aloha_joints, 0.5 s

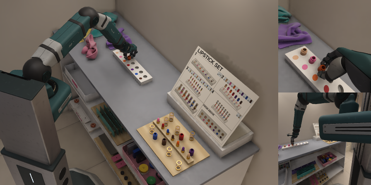R joints 14 70 77 -6 18, 728 -136 46, 10 16 -98, 89 -46 1, 20, tips 15 30 124, 24 66 125, 6 65 125. Torso joints 779. Base. Camera -798 -753 1401, 66 24 -71, 35 -94 1
[0.237, 1.220, 1.345, -0.103, 0.306, 0.21, 0.015, 0.030, 0.124, 0.024, 0.066, 0.125, 0.006, 0.065, 0.125, 0.779, 0.000, 0.000, 0.000]

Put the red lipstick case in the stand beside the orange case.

[0.297, 1.101, 1.502, -0.136, 0.294, 0.25, 0.015, 0.027, 0.124, 0.024, 0.067, 0.126, 0.006, 0.067, 0.125, 0.779, 0.000, 0.000, 0.000]
